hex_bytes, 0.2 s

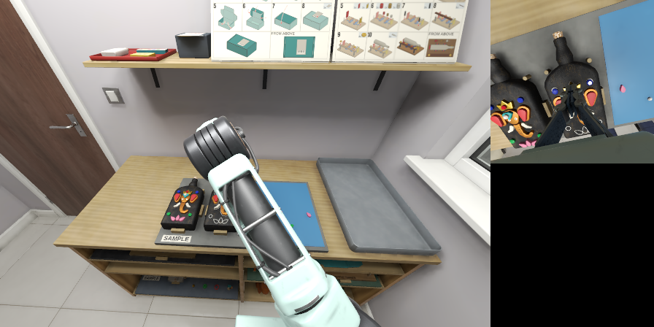R -95 629 571, -1 100 -1, 100 1 -5, 0. Base. Camera 734, 0 64 77, 100 0 0

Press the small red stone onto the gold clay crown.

7F48246C1800800800FFE800800800
